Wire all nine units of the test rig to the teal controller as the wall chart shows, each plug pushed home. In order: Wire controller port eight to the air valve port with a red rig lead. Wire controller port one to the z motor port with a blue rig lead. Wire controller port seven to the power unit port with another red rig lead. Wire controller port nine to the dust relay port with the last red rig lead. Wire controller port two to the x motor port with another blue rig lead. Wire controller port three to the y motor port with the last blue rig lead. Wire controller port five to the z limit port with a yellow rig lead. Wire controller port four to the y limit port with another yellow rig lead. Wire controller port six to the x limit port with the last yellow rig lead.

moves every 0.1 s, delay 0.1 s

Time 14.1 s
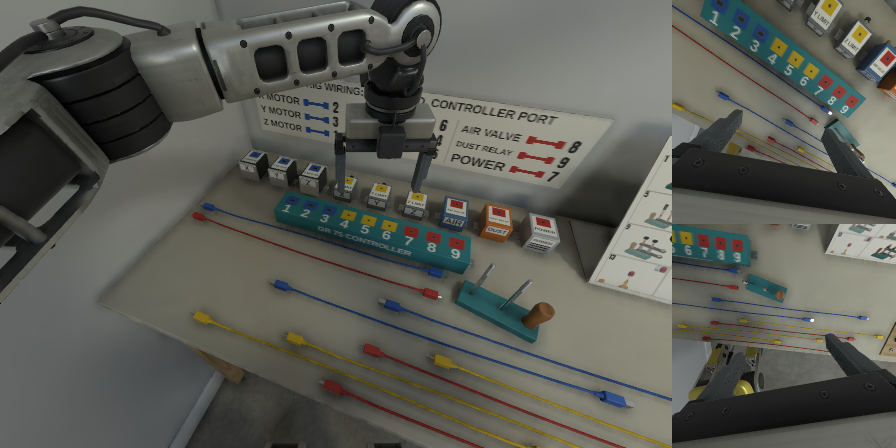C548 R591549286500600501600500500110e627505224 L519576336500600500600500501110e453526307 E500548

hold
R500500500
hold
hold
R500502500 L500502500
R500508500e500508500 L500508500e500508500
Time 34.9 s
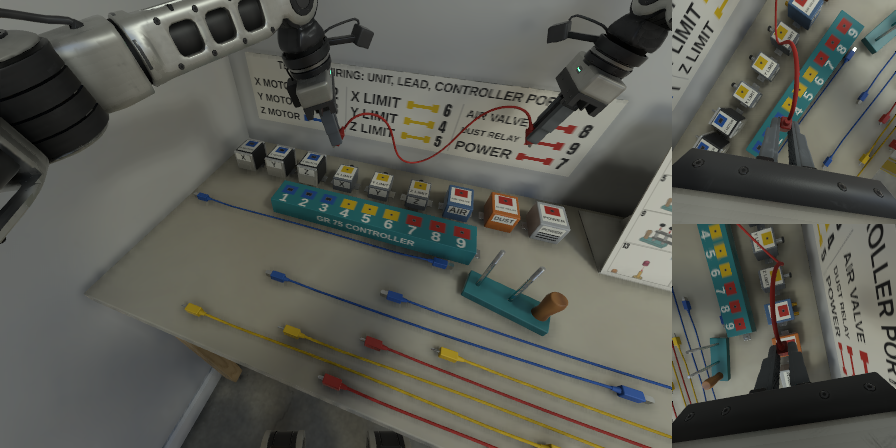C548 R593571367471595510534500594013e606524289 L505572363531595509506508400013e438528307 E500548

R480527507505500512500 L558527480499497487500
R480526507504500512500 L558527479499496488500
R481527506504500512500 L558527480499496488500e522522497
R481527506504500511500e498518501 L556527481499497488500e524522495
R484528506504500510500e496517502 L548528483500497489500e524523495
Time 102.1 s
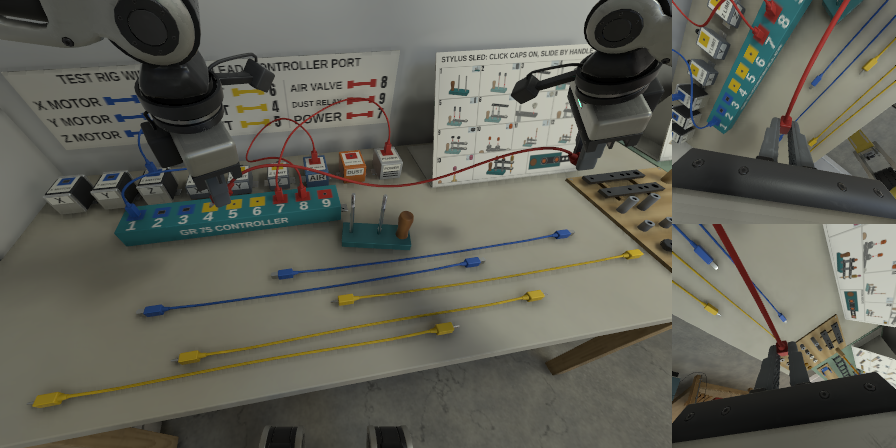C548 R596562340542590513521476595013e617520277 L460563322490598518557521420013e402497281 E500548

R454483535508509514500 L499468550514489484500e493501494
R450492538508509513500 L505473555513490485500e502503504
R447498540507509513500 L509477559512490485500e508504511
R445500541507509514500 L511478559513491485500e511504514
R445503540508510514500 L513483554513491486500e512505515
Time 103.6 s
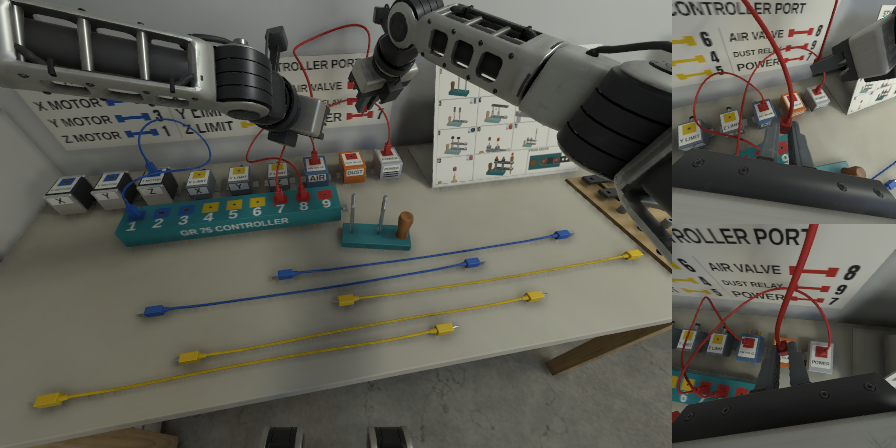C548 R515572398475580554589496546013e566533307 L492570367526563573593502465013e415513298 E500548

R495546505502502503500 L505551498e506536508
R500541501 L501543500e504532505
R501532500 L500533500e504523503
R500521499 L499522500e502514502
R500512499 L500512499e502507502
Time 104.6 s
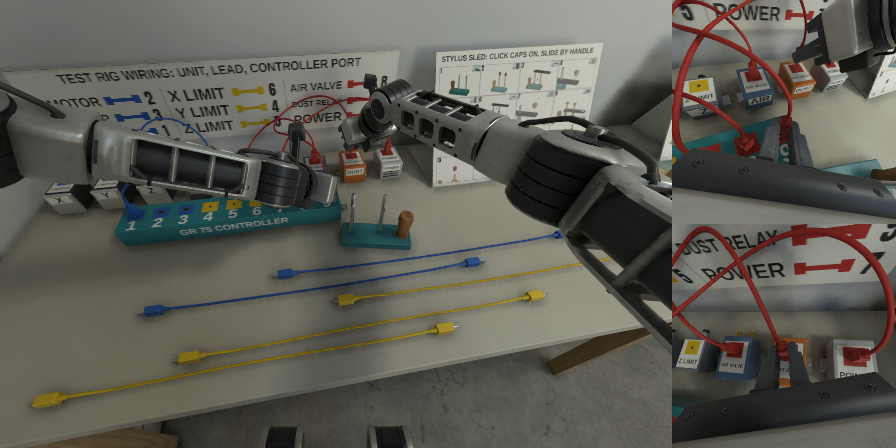C548 R511596401473576558591501542013e561546306 L495597366527561574594500465013e420532302 E500548

hold
hold
hold
L500501500
R501502501501500499500 L499503499
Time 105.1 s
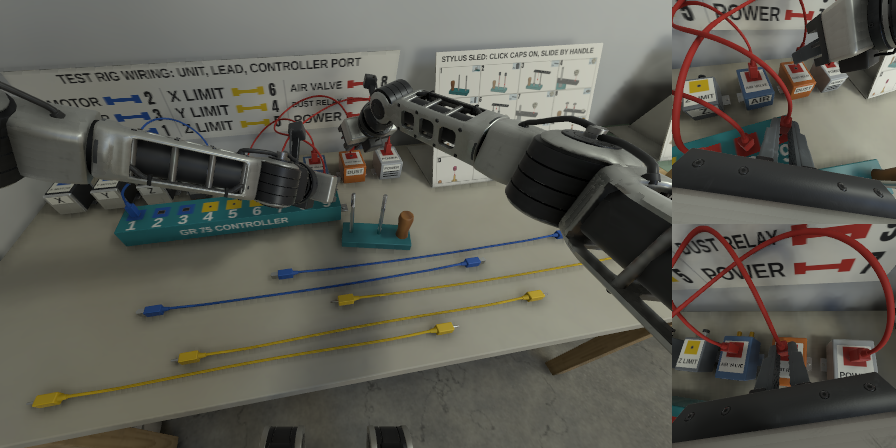C548 R511596401473576558591501542013e561546306 L495597366527561574594500465013e420532302 E500548

R502504501 L499505499
R501505500 L499506500
R501505500 L499506500
R500506500 L500506500
R499506500 L500506500
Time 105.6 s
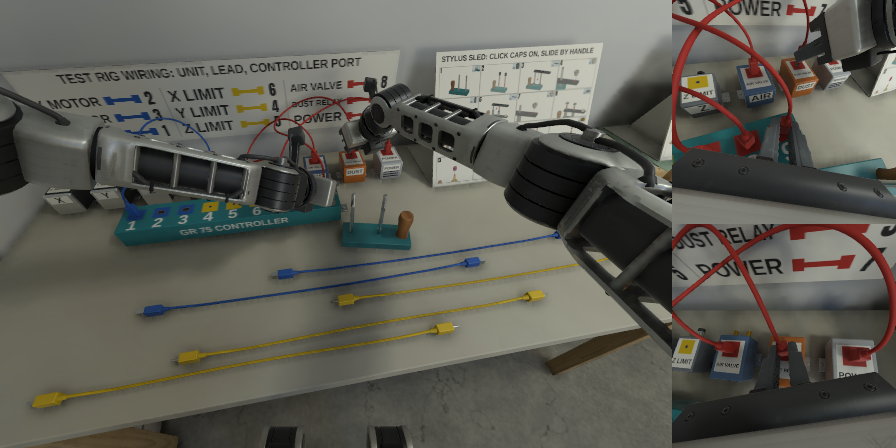C548 R512598401473576559591499542013e561547306 L495600366527561574594500465013e420533302 E500548

R500506500 L499507499500500500500
R500508500 L500508499
R500510500 L500510499
R500511500 L500512499
R500513500 L500513499
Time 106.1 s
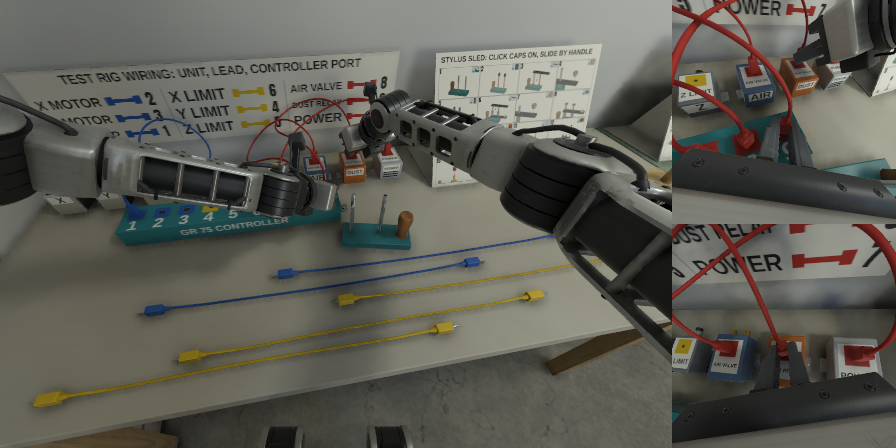C548 R512600402473575560591499542013e560549306 L495601367528559576594501465013e420536303 E500548

R500515500 L500514499
R500517500 L500516499
R500515500 L500514499
hold
hold
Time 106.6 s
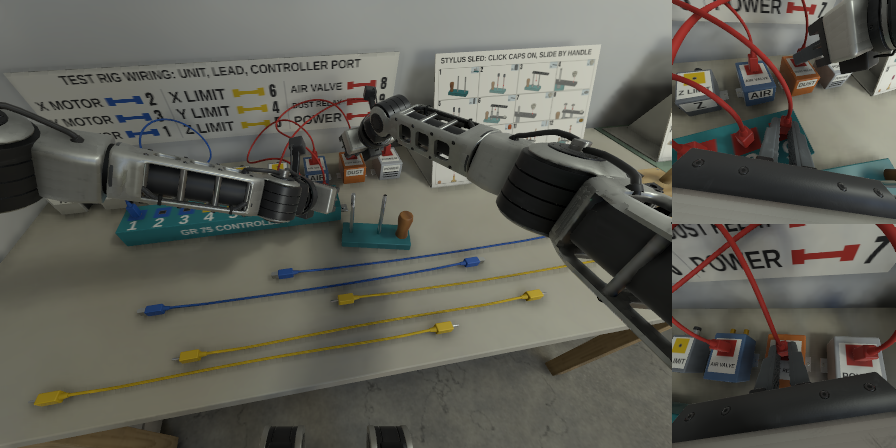C548 R512601403473575560591499542013e559550307 L495603367528559576594501465013e420538303 E500548

R500508500 L500508499
R500503500498500499513 L500503499496500500513
R500502500 L500502499497500500500
R500501500
hold
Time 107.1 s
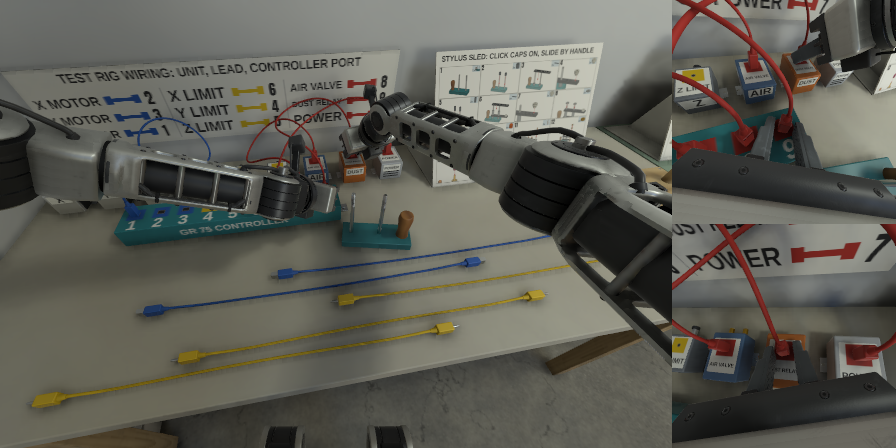C548 R512602401474576559591499542026e560549306 L495603366528561575594500465026e420537302 E500548

hold
hold
R501495497e508493501 L498496496e498493499
R503489493e518491500 L496490491
R506477488 L495480484
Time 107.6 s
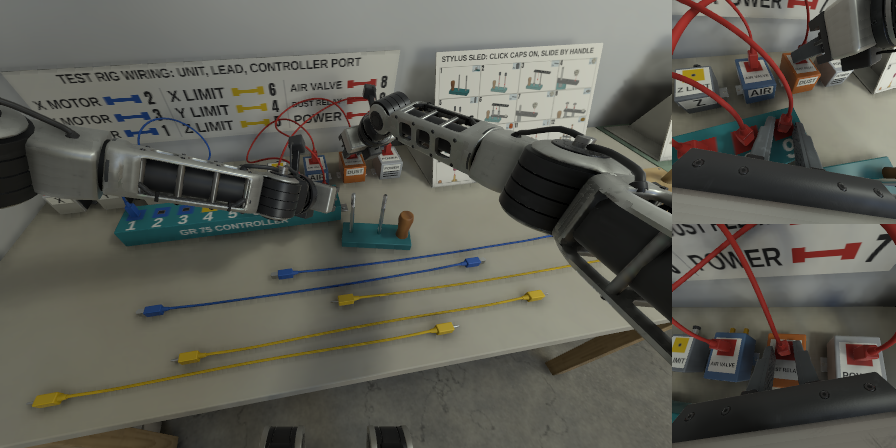C548 R512601401473576559591499542026e561548306 L495603365528561574594500465026e419536302 E500548

R507467483 L496472477
R507456481500499499500 L497460472
R507451478499497498504 L499453470499500501500e488466492
R509455469497495494500 L496454470497502504500e491459490
R513465459494492488500 L491460471494504508500
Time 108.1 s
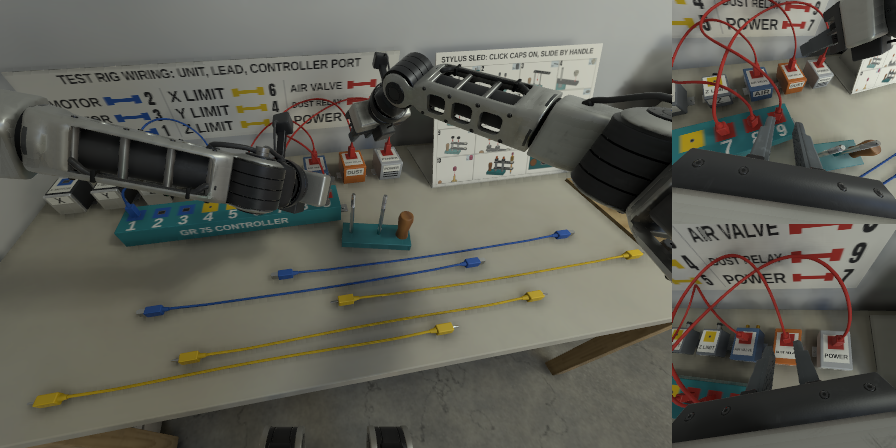C548 R516579390474577558590497544030e580536304 L493582351527562574594500465026e411520297 E500548

R518478448492488483500 L482471471489507513500
R522488440491484479500 L474482472485509517500
R524495438490483477500 L468490472482511519500
R525497440489483476500e516475490 L465494472481512521500
R525498446488482475500 L464496472480512522500
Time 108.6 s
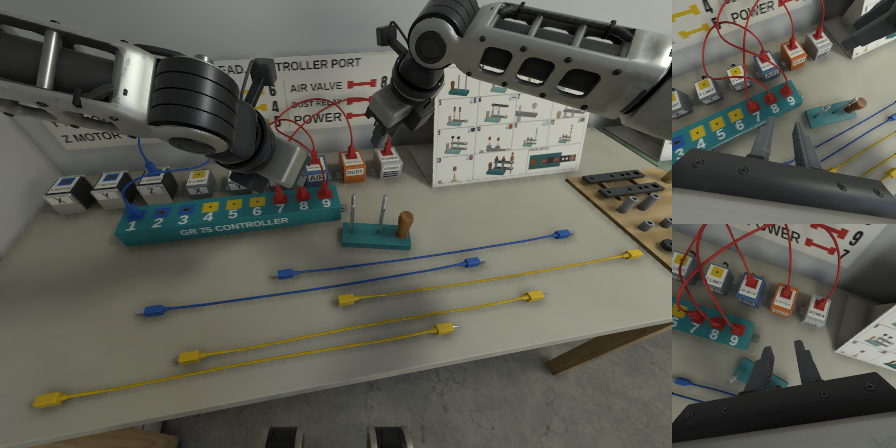C548 R525570364489589544574478564030e591528300 L482571337518581555586514451026e405504289 E500548

R526498452488482475500 L464498471480512522500
R527500458489483476500 L463500471480512522500
R527500462489483476500 L462501472480512522500e501491495
R526501464489482475500 L461503473480512522500e503493498
R526504467489482475500e496484499 L462506473481512522500e504496501
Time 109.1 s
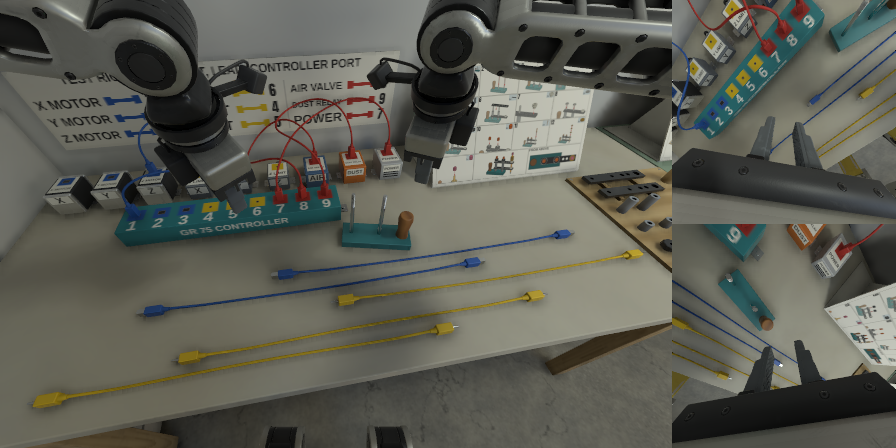C548 R540569338520594527536467587030e595519296 L462570321491597521565522427026e403498283 E500548

R526514473489482475500e492479499 L463516473481511521500e506502507
R526526479489483475500e488485503 L463527474481511521500e509508512
R526540486489483476500e485503509 L464540476482511520500
R525549492489483477500e482518514 L466548477483510519500e509531523
R523551496490484478500e481524515 L470548479485509518500e510537524
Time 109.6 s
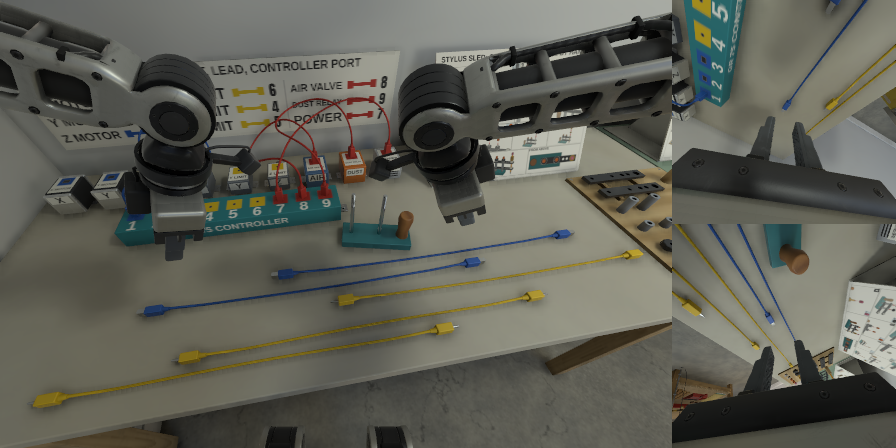C548 R554580325554582522492479598030e591513297 L442582307456589494539513409026e406501287 E500548

R519546498492486481500 L473543482487508515500
R514534498495490486500 L481531487490507511500
R509522498497494491500 L488519491494505507500e506519508
R504511499498497496500 L494509496497502504500e502512504
R501503500 L498503499e499505501
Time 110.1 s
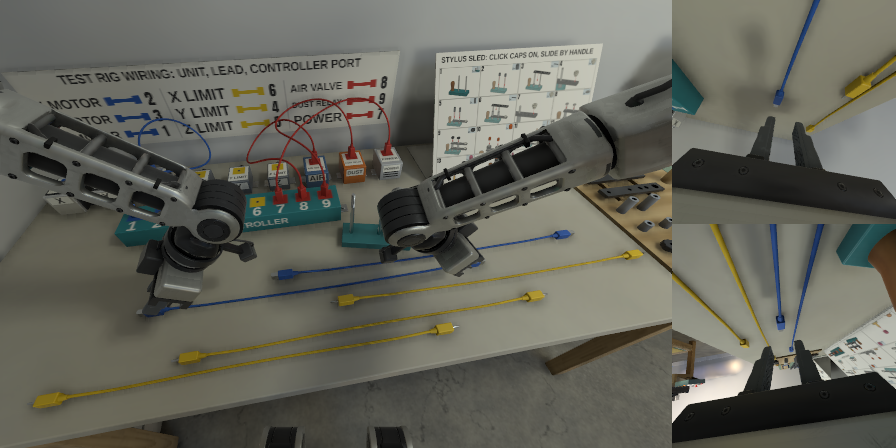C548 R563602324572565526467499594030e582525303 L429601298433573484524500403026e411516296 E500548

hold
R500500500500500500500
R500500500
R503504501
R506510502
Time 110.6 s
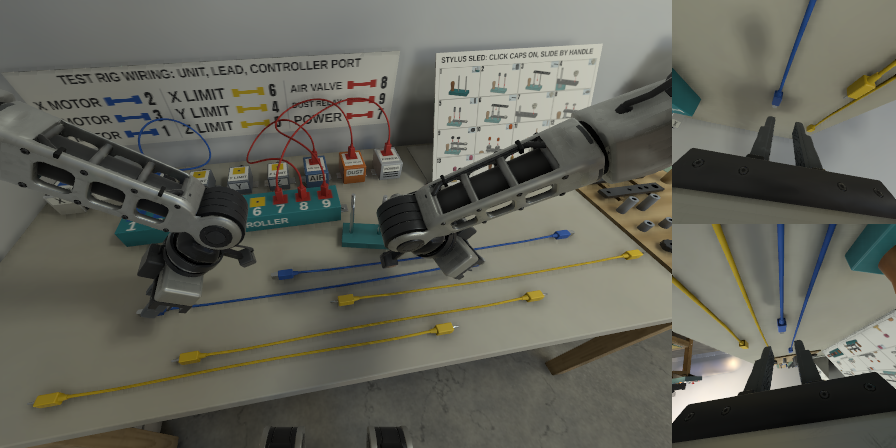C548 R564603324572564526466500594030e582525304 L429602298432572483524500403026e411518297 E500548

R510516503
R513520505500499500500
R512520504
R509517503
R506512502
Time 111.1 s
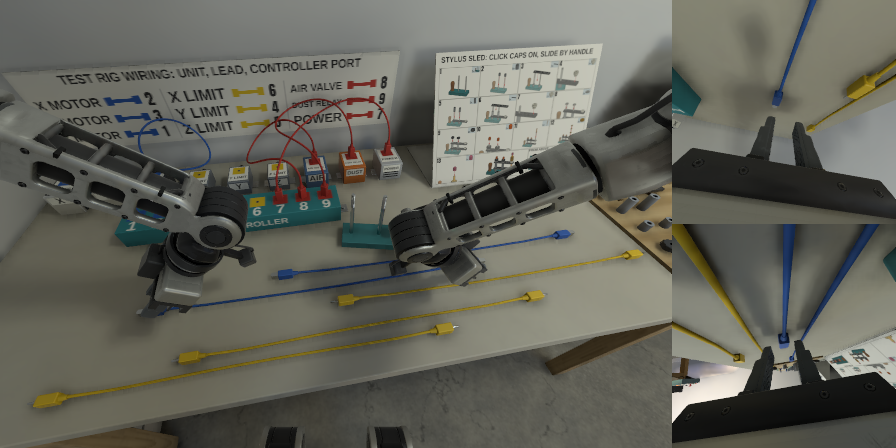C548 R569612326572564527465500594030e584530303 L429602298432572483524500403026e411518297 E500548

R504507502
hold
hold
R501502501500500500471
hold
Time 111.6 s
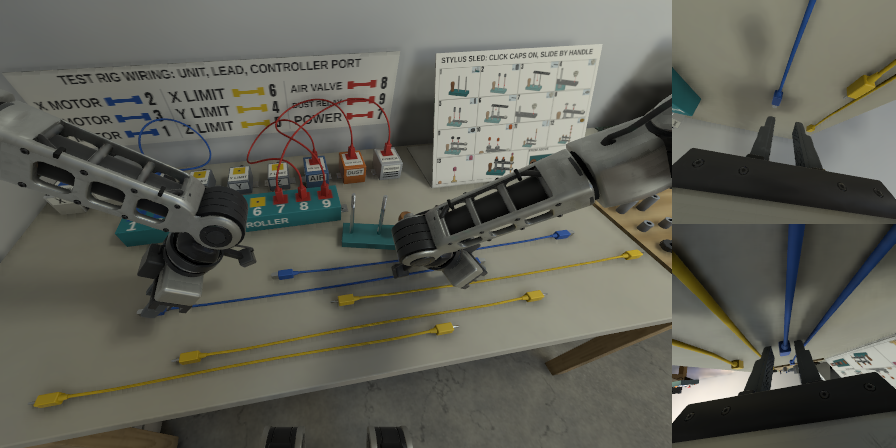C548 R571614326572564527465500594029e584532303 L429602298433572483524500403026e411518297 E500548

hold
hold
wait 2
R501497499500500501500
R500492498502501502500 L500500500
R497486498506503504500
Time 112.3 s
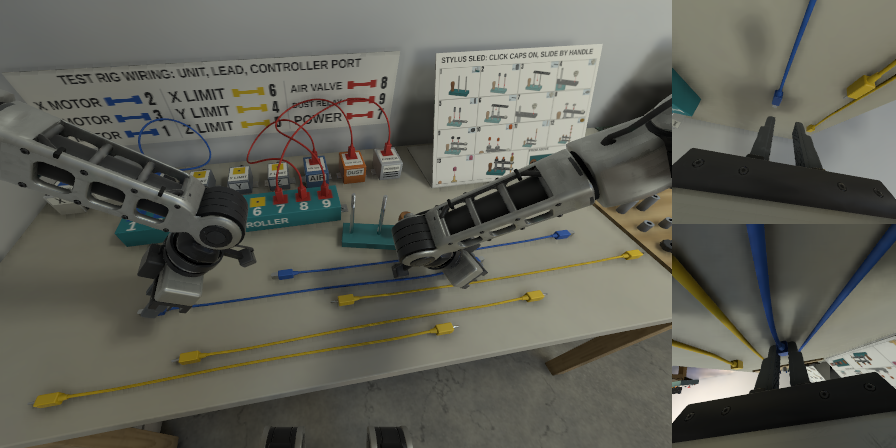C548 R571614326572564527465500594013e585531303 L429602298432572483524500403026e411518297 E500548

R496485498510505507500
R496488498515508510500e513492494
R496492499519510513500e514496493
R496495500521511515500e515500492
R496497500522512516500e515502492
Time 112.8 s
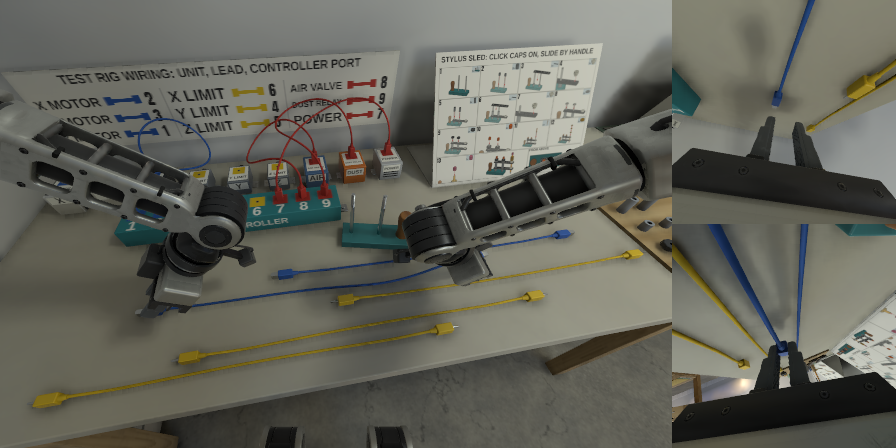C548 R569607325563569536481469593013e593528299 L429602298432572483524500403026e411517297 E500548

R496497500522512517500
R496497500523511517500
R496496500523512516500
R497496500523512516500
R497496500523512516500
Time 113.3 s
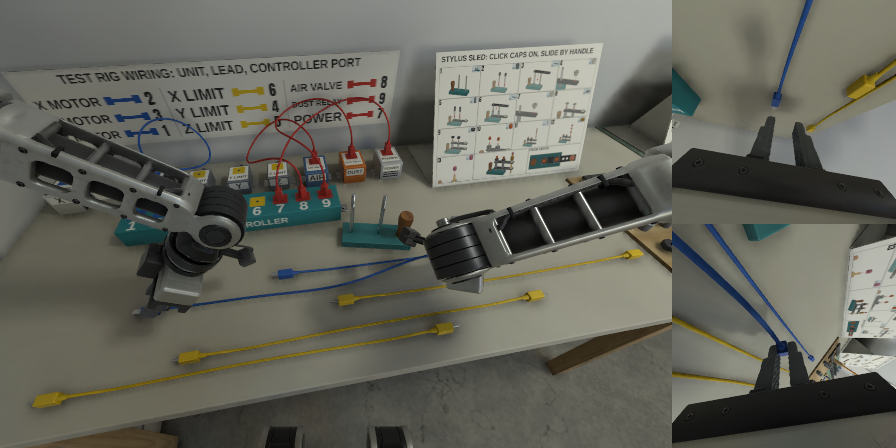C548 R567605325552568551512435575013e599530295 L429602298432572483524500403026e410518297 E500548

R497495500523512516500
R497495500523512516500
R498495500522512516500e503513496
R498495500521511515500e500512498
R498496500518509513500
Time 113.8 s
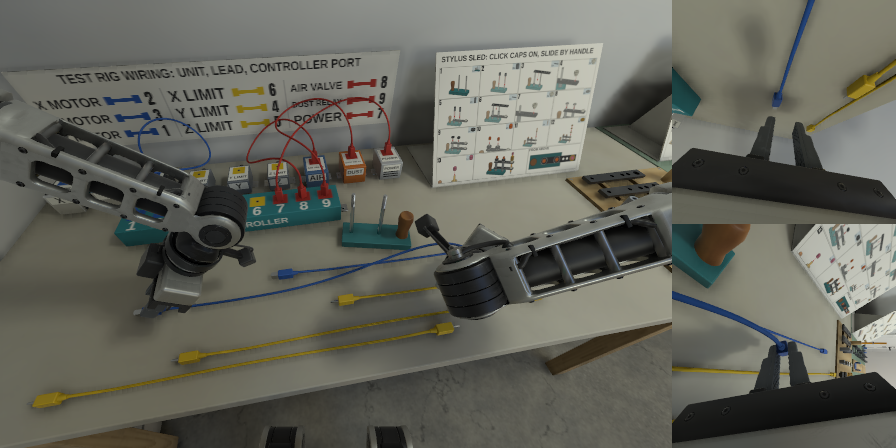C548 R565603325546557567548420535013e603538292 L429602298432572483524500403026e410518297 E500548

R498497499514506510500
R499498499509504506500
R500499500504503503500
hold
R500500500500500500500
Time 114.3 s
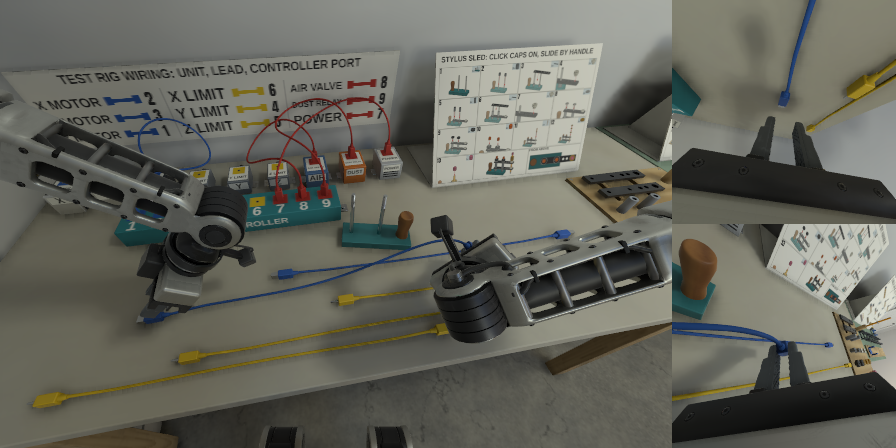C548 R565601325546549574563423511013e603543291 L429602298432572483524500403026e411518297 E500548

hold
L500501500
L498505500
L495511500501501500500
L492518500e493515499
L491522500500501500500e490522498
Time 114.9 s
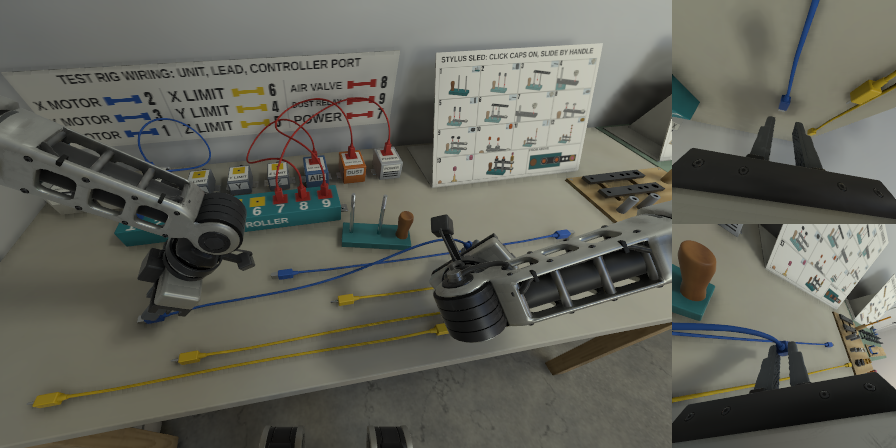C548 R565601325546549574563424511013e603543291 L428605298432572484523500403026e410519297 E500548

L491521500e488523496
L492518500500501500500e491521496
L494512500e492513496
L497507500
L499503500
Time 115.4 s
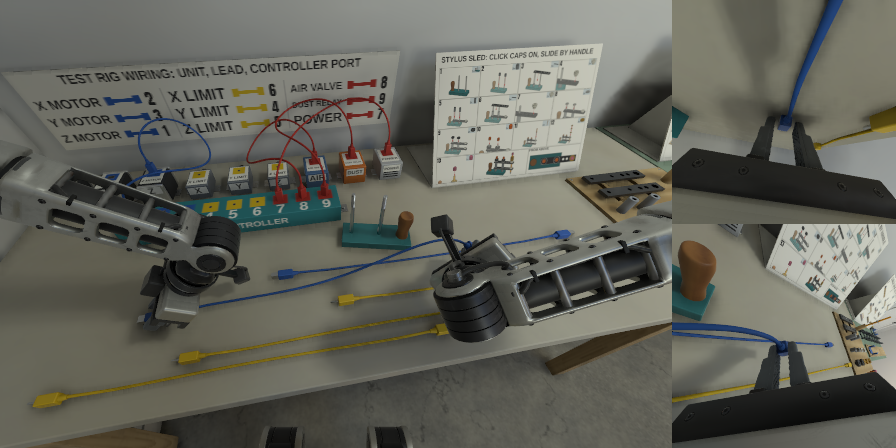C548 R565601325546549574563423511013e603543291 L423615298432572485522500402026e405530295 E500548

hold
L500501500500500499474
hold
L499501499500500500500
hold
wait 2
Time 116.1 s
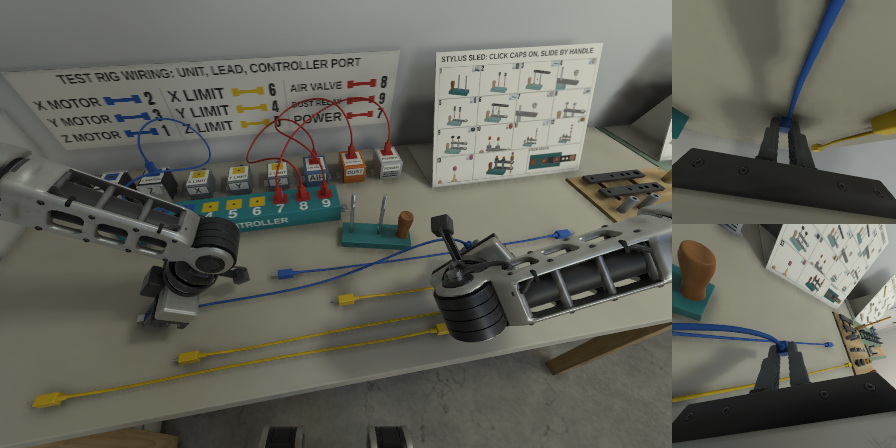C548 R565601325546549574563423511013e603542291 L423615298432572485522500402014e405530295 E500548

L501495500
R498499500 L502487500
R492493500499498501500 L501476500502499498500
R484486500497495503500 L498466499505496496500
R473475501495491504500 L492457496507494494500
R463467502493488505500e495476507 L487453495510492492500
